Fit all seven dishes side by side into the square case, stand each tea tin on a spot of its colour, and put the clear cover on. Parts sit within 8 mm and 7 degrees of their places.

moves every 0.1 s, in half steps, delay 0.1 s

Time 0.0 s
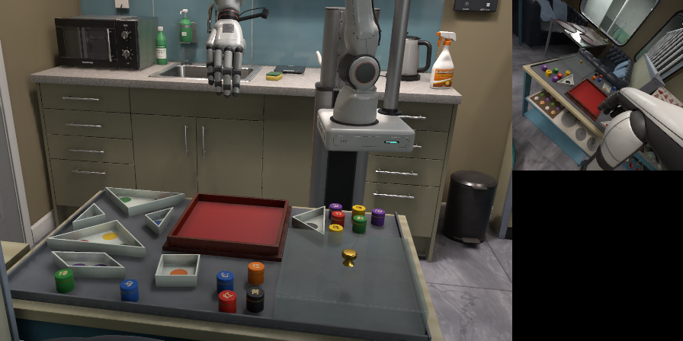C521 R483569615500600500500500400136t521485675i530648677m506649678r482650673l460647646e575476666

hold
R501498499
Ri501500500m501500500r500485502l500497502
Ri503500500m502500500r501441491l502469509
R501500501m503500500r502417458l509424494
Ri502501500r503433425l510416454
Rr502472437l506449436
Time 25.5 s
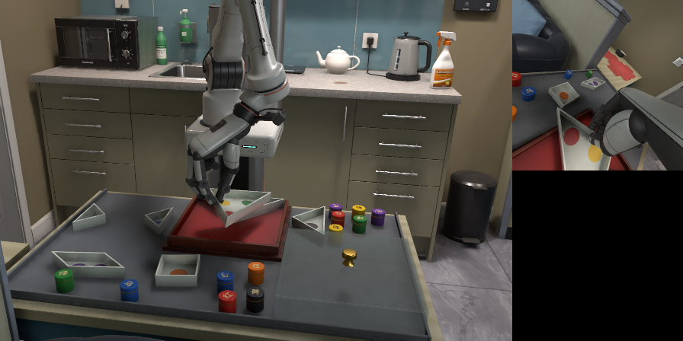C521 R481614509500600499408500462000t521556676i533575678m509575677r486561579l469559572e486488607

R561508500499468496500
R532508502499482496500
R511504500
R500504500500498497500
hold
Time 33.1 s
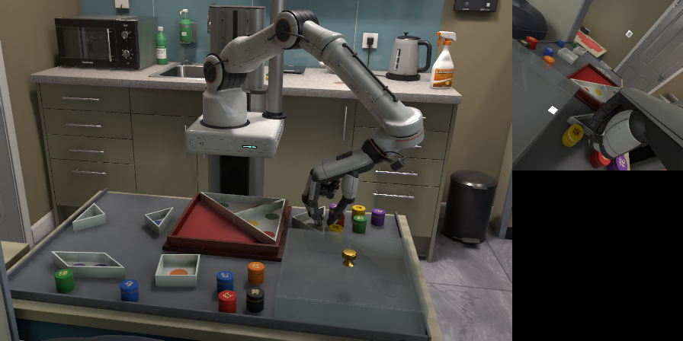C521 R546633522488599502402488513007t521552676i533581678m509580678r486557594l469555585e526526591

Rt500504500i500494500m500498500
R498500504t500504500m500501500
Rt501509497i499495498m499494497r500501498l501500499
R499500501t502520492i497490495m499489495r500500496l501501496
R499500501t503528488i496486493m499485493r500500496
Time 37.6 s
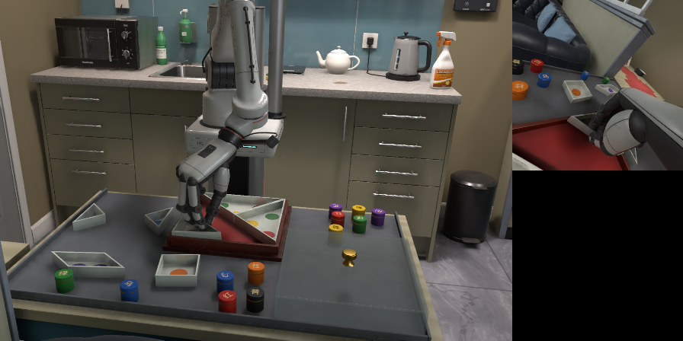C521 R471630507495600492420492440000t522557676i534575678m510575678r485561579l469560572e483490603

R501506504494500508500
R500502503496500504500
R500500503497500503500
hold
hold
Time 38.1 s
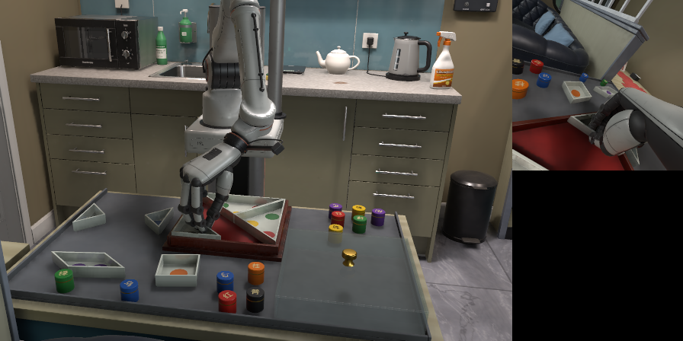C521 R472631507490599488421485441000t522557676i534575678m509575678r485561579l469560572e485492601

R499498501
R499500501t502521492i497489496m499490495
Rt501507498i499496499m499497499
R499500501t500499500i500501500m500501500
Rt500499500m500501500
Rt500499500i500502500m500502500
Rt500498500i500502500m500502500
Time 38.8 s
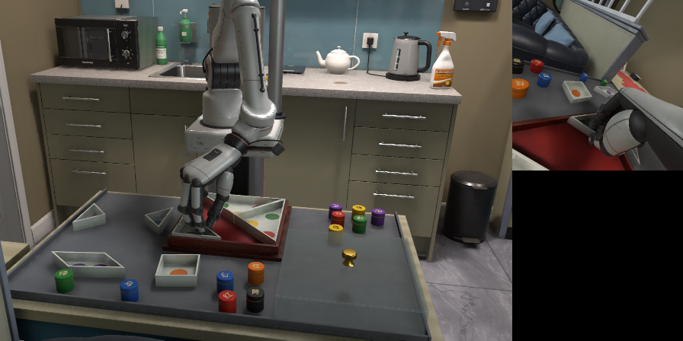C521 R472631507490599488421485441002t522554676i534578678m509577678r485561579l469560572e486492601

Rt500495500i500506500m500507500r500499502l500499502
Rt500493500i500506500m500507500l500500504
Rt500496500i500505500r500497508l500498505
Rr500498505l502496508
Rr501496506l502496505
R499484501r500498505l501498504
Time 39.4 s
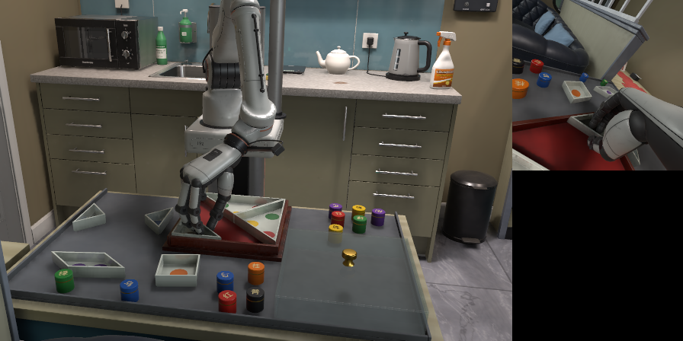C521 R472631507490599488421485441015t522548676i534584678m509585678r486558586l469557579e486492601

R497466503501498499500l501500503
R486438505503494497500r500500503
R473416506503486494500r500501502
R460412507507476490500r500501502l500500501
R452422510512470489500
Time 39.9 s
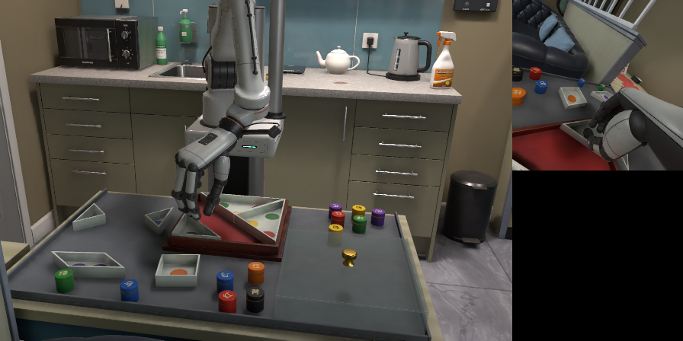C521 R469619508492599489424487436016t522548676i534585678m509585678r486556592l470555584e481486610

R450430509512470492500
R456436509509476495500
R462442506507478496500
R464446506507478496500
R466452508507478496500
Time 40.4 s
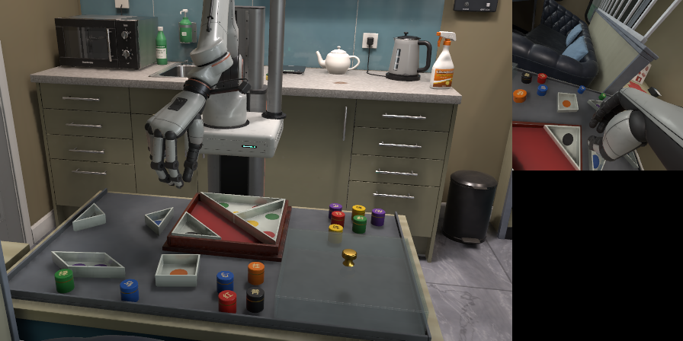C521 R458601510501600498442498418016t522548676i534585678m509585678r486557593l470555585e473479627

R464458509507478496500
R463464508507478496500
R460472507506476497500
R459488509506472497500
R456498509506472497500
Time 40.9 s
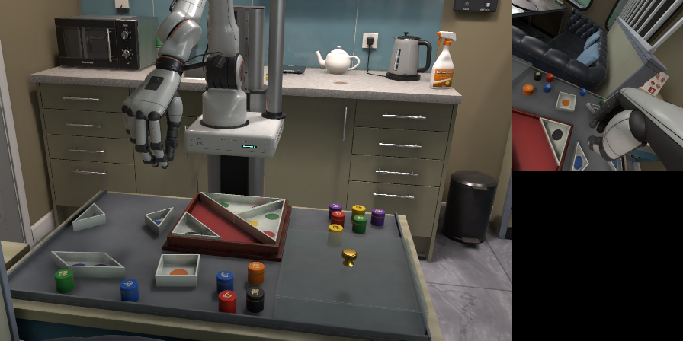C521 R448590512504600504461505408016t522548676i534585678m509585678r486557593l470555585e469477632

R454500510504470499500
R453498512503468500500
R449500513503466500500
R446498513500466500500
R444498514499464501500
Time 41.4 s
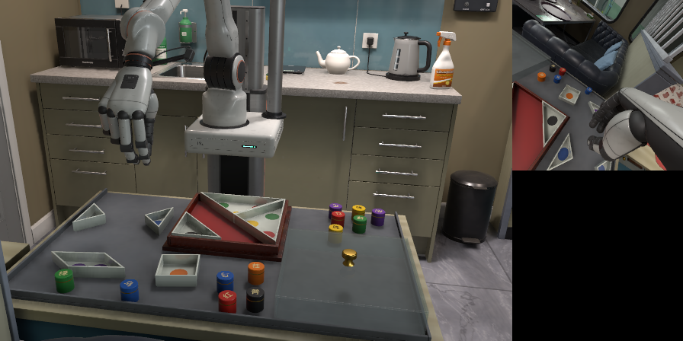C521 R435590514502600509489510401016t522548676i534585678m509585678r486557593l470555585e464479629

R443498516496462501500
R440500515494460500500
R433500517490458498500
R432500518489456497500
R427498519487454495500
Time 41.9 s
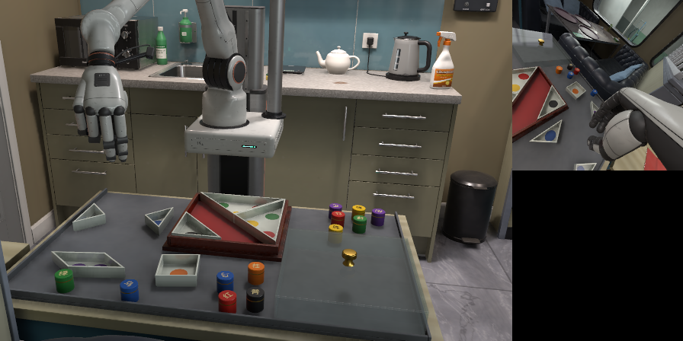C521 R418590518499600505526505404016t522548676i534585678m509585678r486557593l470555585e455481624

R427500519486454494500
R442502517489464494500
R462502512493476496500
R483500508497488497500
hold
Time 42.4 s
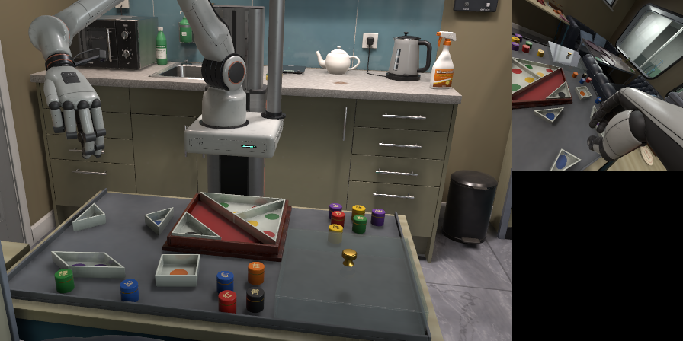C521 R402590521504600493558492419016t522548676i534585678m509585678r486557593l470555585e441488618

hold
hold
R501500501501500501500
hold
R501506501e500508500
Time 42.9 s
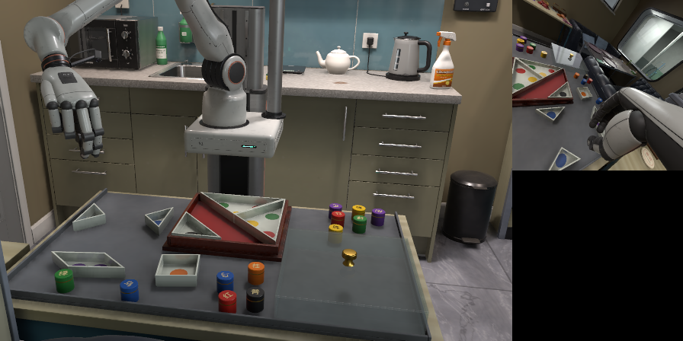C521 R401590521505600493559492420016t522548676i534585678m509585678r486557593l470555585e440489618

R501518501e500520500
R501532501e500534500
R501542501e499542499
R503552503e497544497
R501546504e499542499
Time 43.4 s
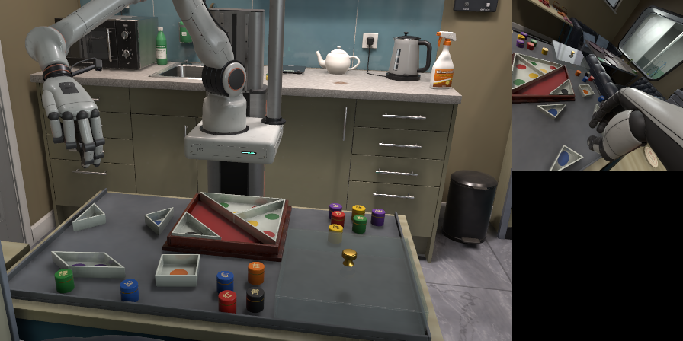C521 R401597521504600494559492420016t522548676i534585678m509585678r486557593l470555585e440496617

R500540503e500542500
R500534500e500540500
R501536501e500540500
R503538503e500540500
R503538503e500540500
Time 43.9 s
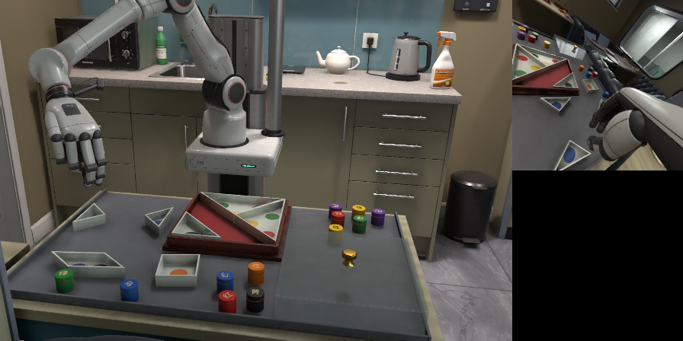C521 R401609521504600494559492420016t522548676i534585678m509585678r486557593l470555585e440507617

R501538501e500540500
R501538501e500540500
R501538501e500540500
R501536501e500540500
R501532501e501540501
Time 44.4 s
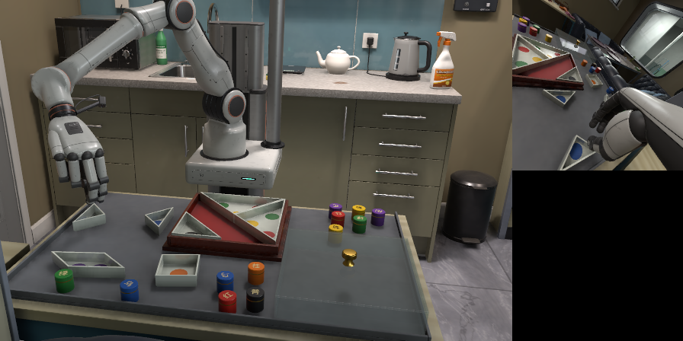C521 R401621521504600494559492420016t522548676i534585678m509585678r486557593l470555585e440518617

R501520501e503534503
hold
hold
hold
R500502503
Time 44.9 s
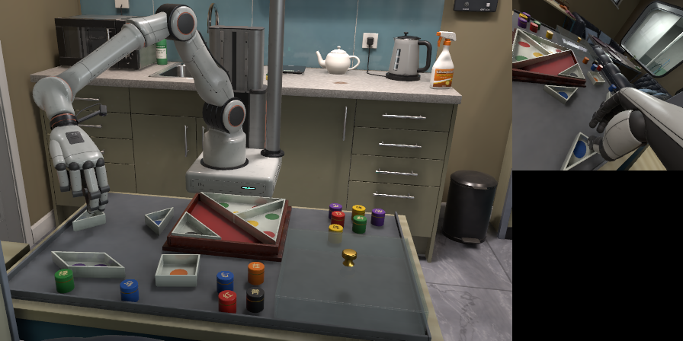C521 R401625521504600494559492420016t522548676i534585678m509585678r486557593l470555585e440524618

hold
hold
R501506501
R501514501
R501526501
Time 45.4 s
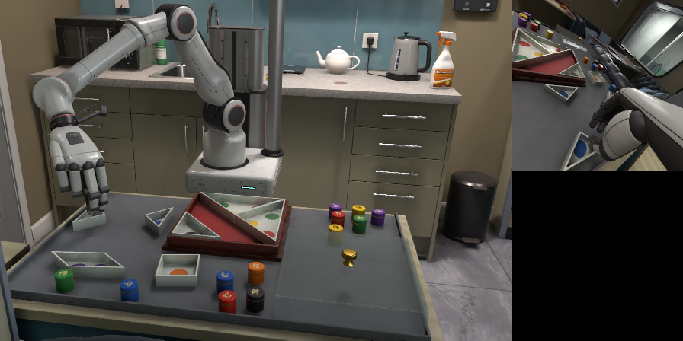C521 R401626521504600494559492420016t522548676i534585678m509585678r486557593l470555585e440525618

R501534501t500502500i500497500m500497500
R501530501t500504500i500495500m500495500
R500518503t500504500i499495500m500495500
R500508503t500504500i499494500m500495500
R501504501t499504500i500495500m500495500
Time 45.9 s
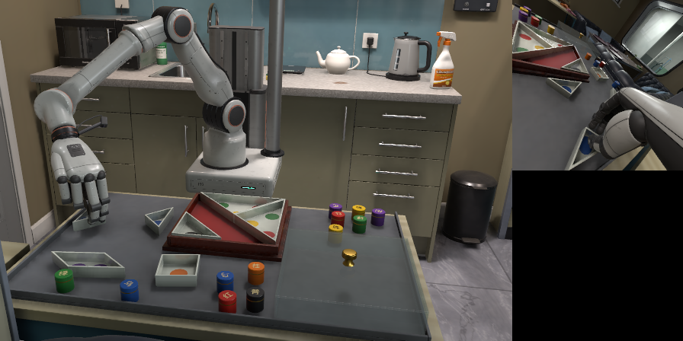C521 R401634521504600494559492420008t522551676i534580678m509581678r486557593l470555585e438526616

R501502501t499504500i500494500m500494500
Rt500501500
Rt501510497i499495498m499496498r500500499l501500498
Rt502521492i497491495m499491494r500500496l501500496
Rt504529487i496487493m498488492r500500496
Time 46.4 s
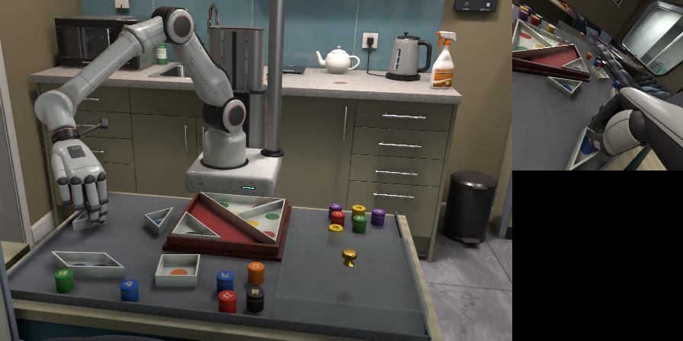C521 R401634521504600494559492420000t521554677i534575679m509575679r486557593l470555584e438527615

R501500501t504528488r500500496l501501496
Ri497485494m499487493r500500496l501501496
Rt504527490r500501496
R504498502r500501496l500501497
Rr500501496l500501497
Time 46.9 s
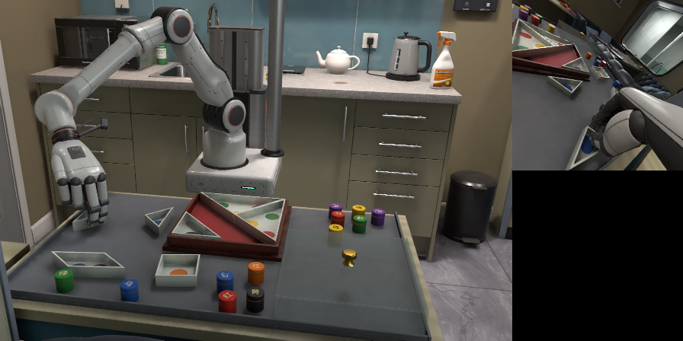C521 R401635521504600494559492420000t521556676i533575678m509575677r486557586l470557578e438527615

hold
Rr499501497l500501497
hold
Rr499502498l500501498
R503492500
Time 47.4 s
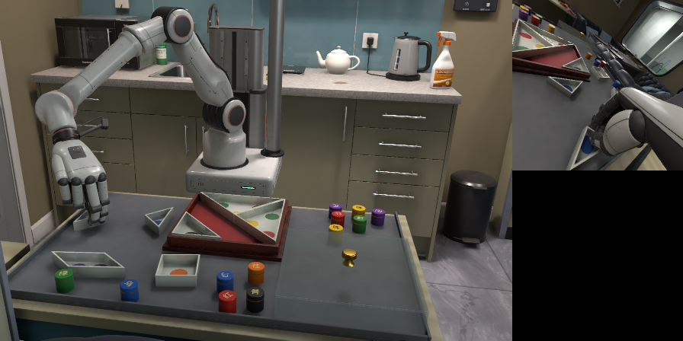C521 R401635521504600494559492420000t521557676i534575678m510575677r486558581l469558573e438526615

R504478502
R513454505r500502499
R527430508499500499500
R551426513500500497500
R577444518499500496500
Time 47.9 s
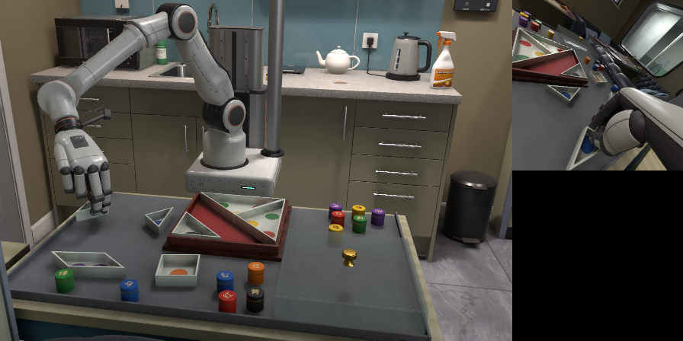C521 R405626522505600493559491420000t521557676i534575678m510575677r486561580l469559572e442523619

R603468521497500494500
R617486524497500494500
R622496524499500493500
R624500526499500493500
R624500526499500493500
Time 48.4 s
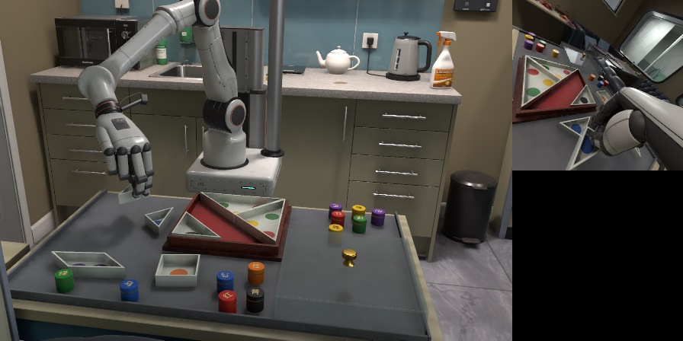C521 R432618527509599491558488420000t521557676i534575678m510575677r486561580l469559572e458514632

R622502527497500491500
R611504524497500491500
R594504521497500494500
R566502514499500496500
R539502510499500496500
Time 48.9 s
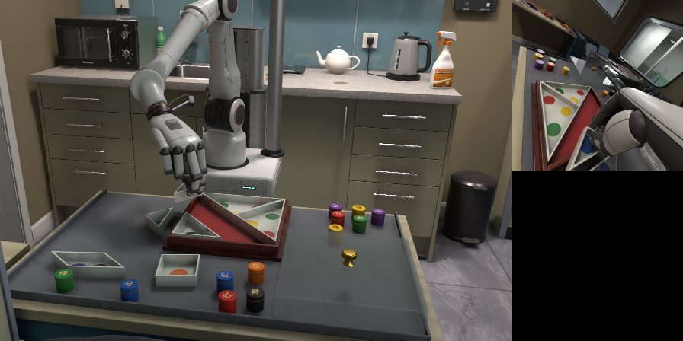C521 R464619534514598489557483420000t521557676i534575678m510575677r486561580l469559572e470511645

R517500503
hold
R500498500
hold
hold
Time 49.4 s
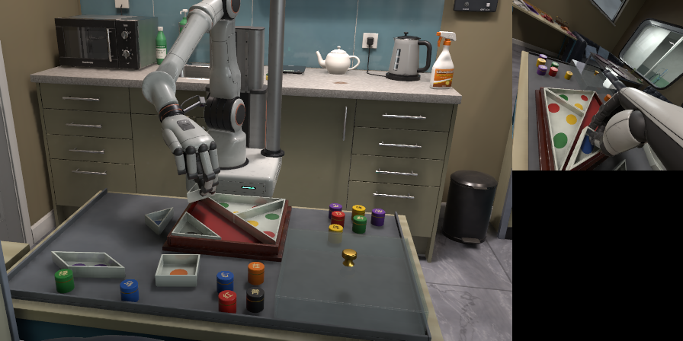C521 R469619535515598489557482420000t521557676i534575678m510575677r486561580l469559572e471511648

hold
hold
R497498500
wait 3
R499502501
R499506501499498501500
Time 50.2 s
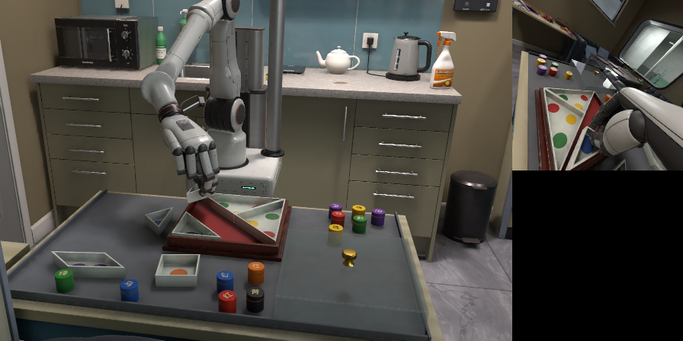C521 R469619535515598489557482420000t521557676i534575678m510575677r486561580l469559572e471511647

R499510501
R500512503
R500514503501500501500
R500514503
R498512504
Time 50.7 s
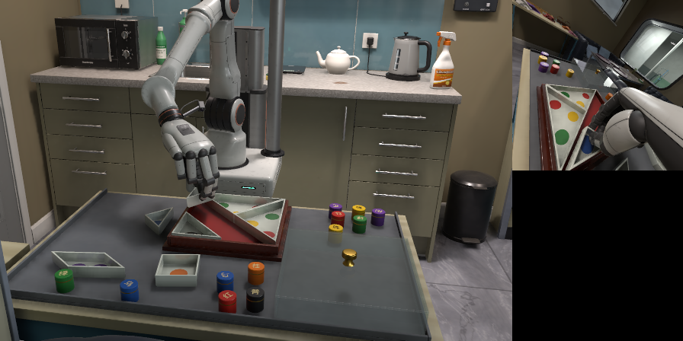C521 R469623535514598489558482420000t521557676i534575678m510575677r486561580l469559572e471511646

R498512507
R498512507
R498512504
R500512500501500501500
R500514497504500502500
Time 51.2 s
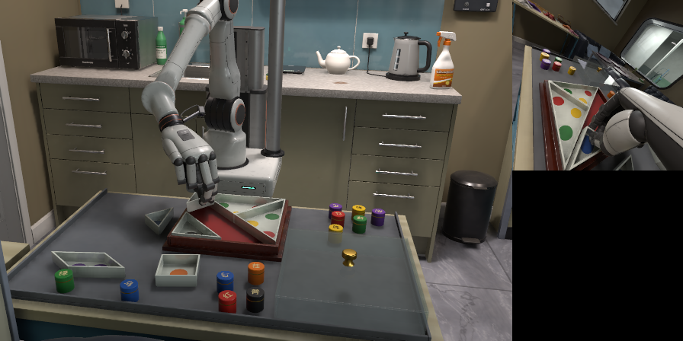C521 R468627536514598489558483420000t521557676i534575678m510575677r486561580l469559572e470511645

R503514497508500506500
R502512496511500509500
R503508497511500509500
R503508497510500507500
R503506497506500506500
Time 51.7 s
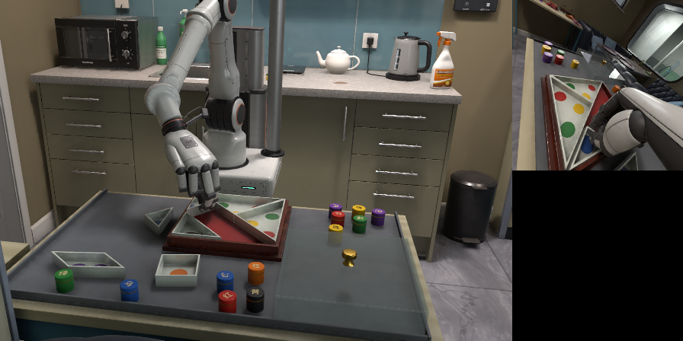C521 R469631535508600498559493419000t521557676i534575678m510575677r486561580l469559572e469511641

R501504499504500504500t504527488m498487494l500501500
hold
hold
hold
R499502501t502514495i498492497m500493497
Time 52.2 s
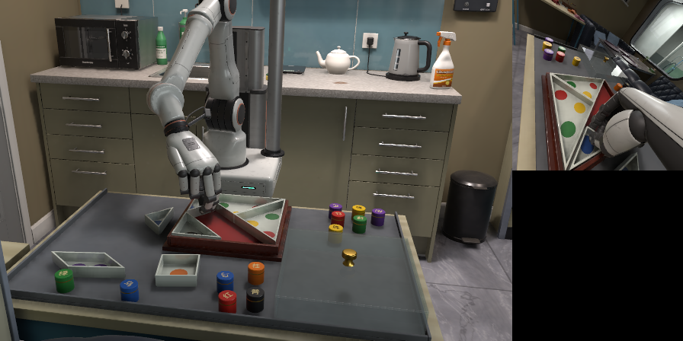C521 R469631535506600500559497419000t521557676i534575678m508575677r486561579l469560572e469512640

Rt500500501i500501500m501500500
Rt500499500m500501500
Rt500499500i500502500m499502500
Rt500499499i500502500m499502500
Rt500498500i500503500m500503500
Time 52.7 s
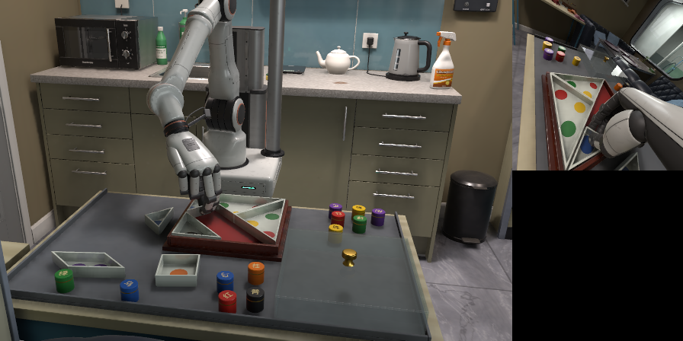C521 R469632535506600500559497419002t521554676i534577678m508578678r486561579l469560572e469512640

Rt500493500i500507500m500507500r500497504l501497503
Rt500494500r500495505l500498503
Rt500497500m500504500r500498508l500499506
R500496500r500499506l501499504
R500484500l502497505
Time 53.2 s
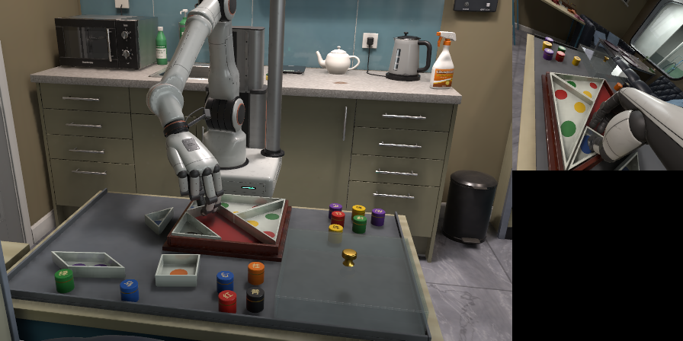C521 R469632535506600500559497419015t521548676i534585678m508585678r486557587l468558577e469512640

R499470499r500500503l501498505
R498460483500504500500r500500503l501500505
R495458463500508500500r500500503l501500503
R495472431500516500500r500500503l500500502
R491490401499522501500
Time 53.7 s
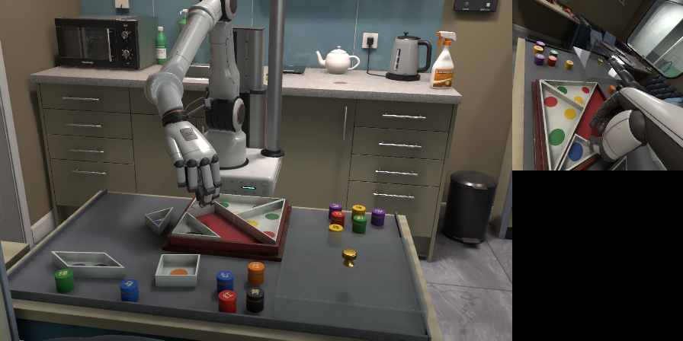C521 R468623529506600500555497417015t521548676i534585678m508585678r486557592l470555584e470511641

R489500378497528503500
R488500365497532503500
R489498358496532504500
R489500358496532504500
R489502358494532503500
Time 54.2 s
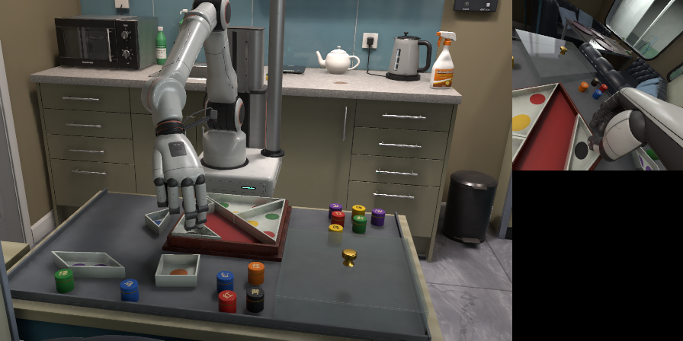C521 R466623494504600500531499405015t521548676i534585678m508585678r486557594l469555585e466517619

R489506361493532504500
R492510378493528504500
R493510399493524504500
R495506433494516503500
R497502465494508503500
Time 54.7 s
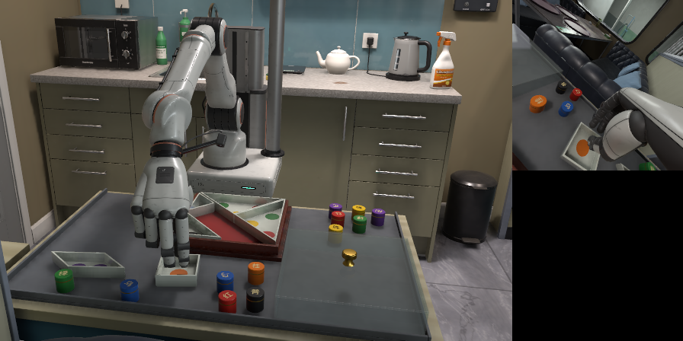C521 R463626461501600499506499400015t521548676i534585678m509585678r486557594l469555585e466532595

R498500486494504503500
hold
hold
hold
R500504503
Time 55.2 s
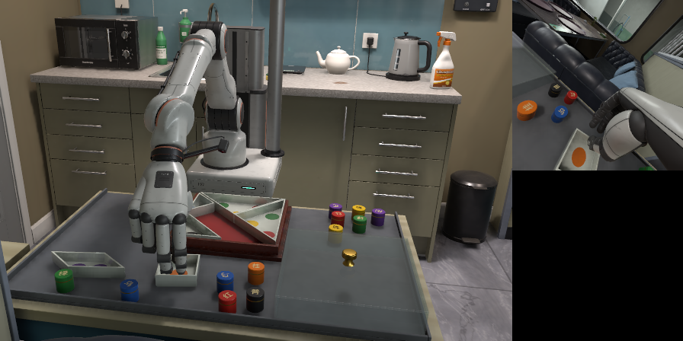C521 R463626458500600497503496400015t521548676i534585678m508585678r486557594l469555585e467534592

R500512503
R500524503
R500532503t500501500i500497500m500498500
R499528501t500503500i500495500m500496500
R499518501i500495500m500496500
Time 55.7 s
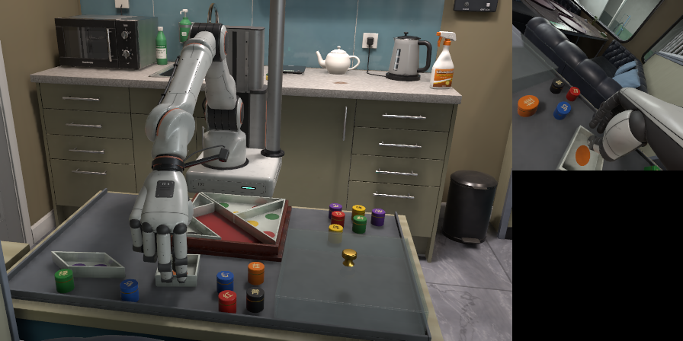C521 R463632458500600497503497400013t521549676i534583678m508584678r486557594l469555585e467535591

R499506501t500503501i500495500m500495500
R500502503t500503501i500495500m500495500
R500500503t500504500i500494500m500495500
R500502503t500506500m500495500
Rt500502499i500498499m501500500
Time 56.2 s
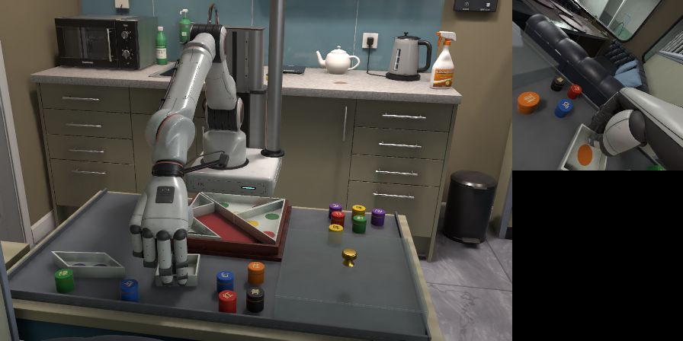C521 R463634458500600496503496400001t522553677i534575679m509576678r486557594l469555585e466536590

Rt501512496i498494498m500496498r500501498l501500498
Rt502523491i497489495m499491494r500500496l501501496
Rt503530488i496485494m499487493r500500496
R499496501r500500496l501501496
R500484503r500500496l501501496
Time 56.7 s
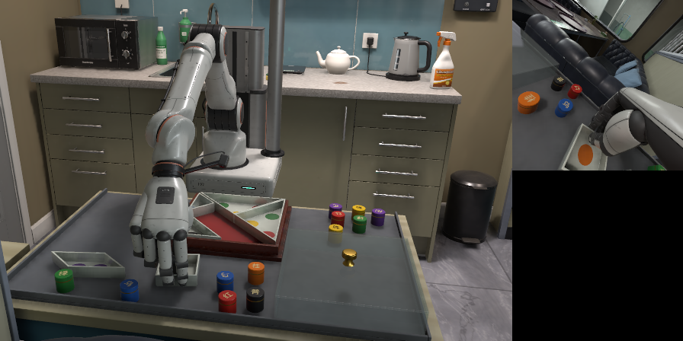C521 R463634458500600496503496400000t521556676i534574678m509575677r486557590l470556581e466536590

R503464509500498500500r500501496
R508434526497492500500r500501496l500501497
R513416548497486500500r500501496l500501497
R521422580496476498500
R528446605493468498500r499501497l500501497
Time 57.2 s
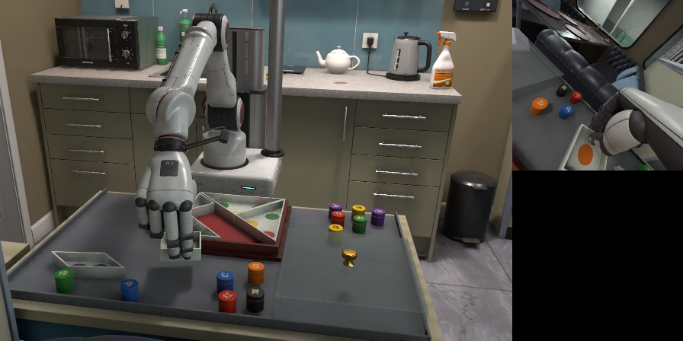C521 R465620465501600494511494401000t522556676i534574678m510575677r486558583l470558575e467529598

R532474618494466497500
R532492624496464496500r499502498l500501498
R534504625494462494500
R534508625494462494500
R530510613497466494500r500502499
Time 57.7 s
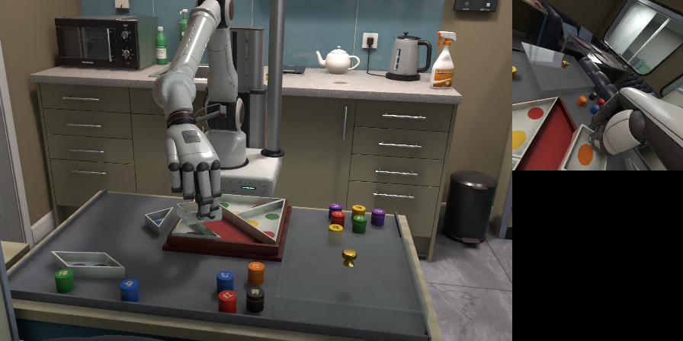C521 R475616497505599486542485411000t522556676i534574678m510575677r486560580l469559573e468515624

R524514593499472493500
R515512563500480494500
R509508536503488497500
R504504516504494499500
hold
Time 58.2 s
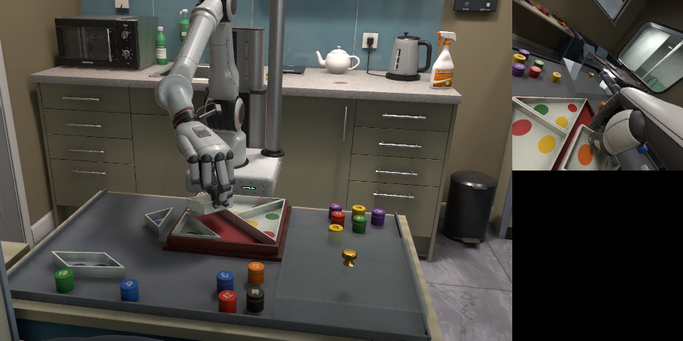C521 R480619515511598484558481421000t522556676i534574678m510575677r486561580l469559572e470512637

hold
hold
R499502501504502502500
R499506501507504502500
R500510500506502503500
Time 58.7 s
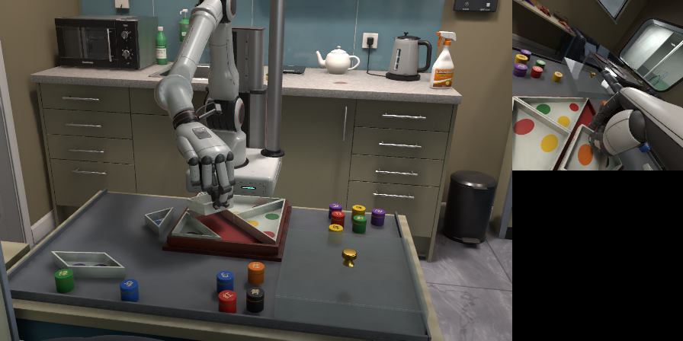C521 R480619516511599487557483420000t521556676i534574678m510575677r486561580l469559572e469512636

R500512500
R500512503
R498512504t504529488
R497512503
R497512503
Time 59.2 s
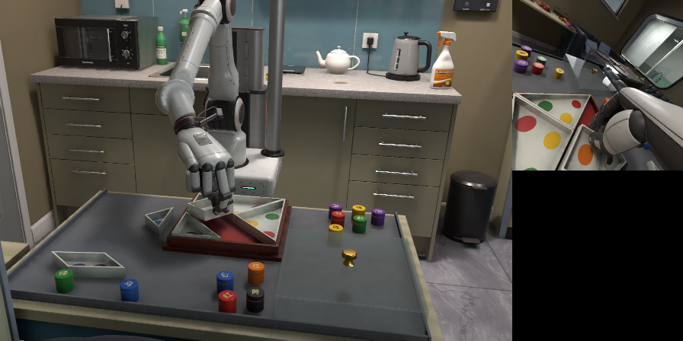C521 R480623516510599489557485419000t522556676i534574678m510575677r486561580l469559572e469513634

R497512503
R497512503
R499512501501500501500
R500512503504500504500
R501512501508500506500
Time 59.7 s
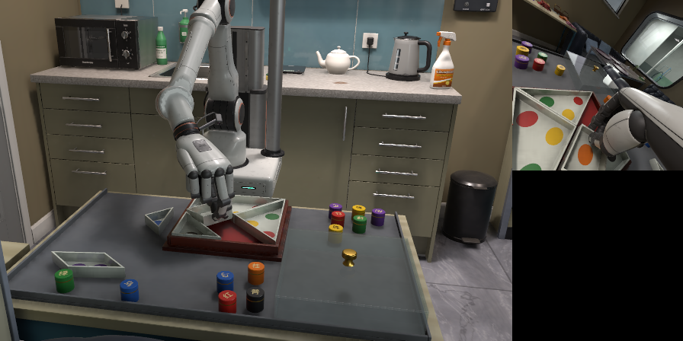C521 R479627516509599490557487419000t522556676i534574678m510575677r486561580l469559572e469513632

R501512499511500509500
R502512496511500509500
R503508497510500507500
R501504499508500506500
R500502500504500504500
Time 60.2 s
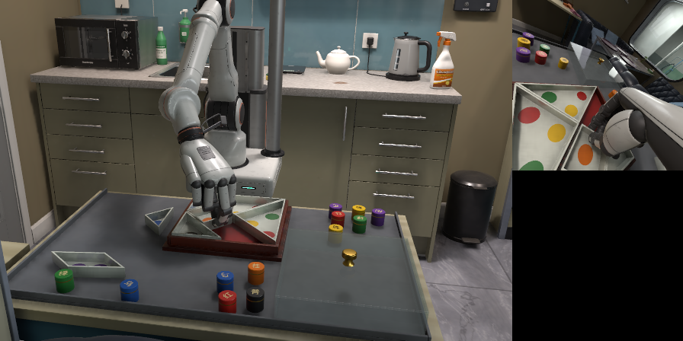C521 R479631516502600499558498418000t522556676i534574678m510575677r486561580l469559572e469514628

R499500501
hold
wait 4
R500498503
hold
Rt505529489
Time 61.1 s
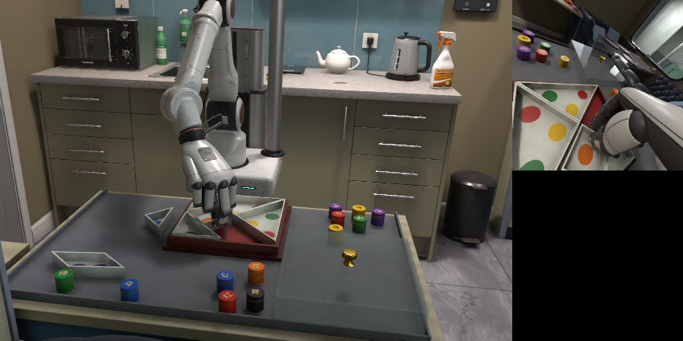C521 R479631516501600500558500418000t522556676i534574678m510575677r486561580l469559572e469514627

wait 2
R500500503t502515495i498493497m499493497
Rt500499500i500499500m500499500
Ri500501500m500501500
Rt500499500i500501500m500502500
Rt500499499i500502499m500502499
Rt500498499i500503499m500502499
R499500501t500492500i500509500m500507500r500497504l501498503
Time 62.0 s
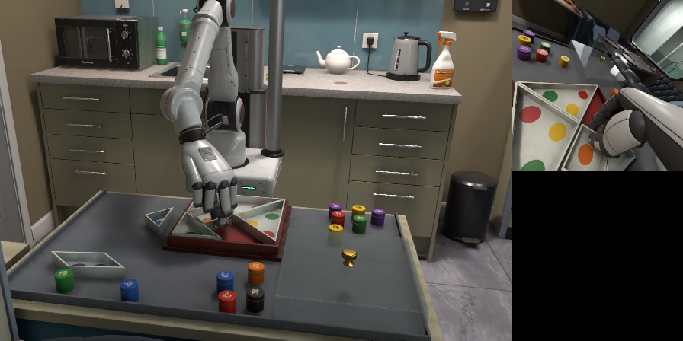C521 R479632516501600500558500418003t522553676i534577678m510578677r486561580l469559572e469514627

Rt500494501r500498504l501496505
Rt500497500m499505501r500497509l501498507
R500496500r500499506l500499505
R499484501t500501500
R497470503i500499500r500499506l501499505
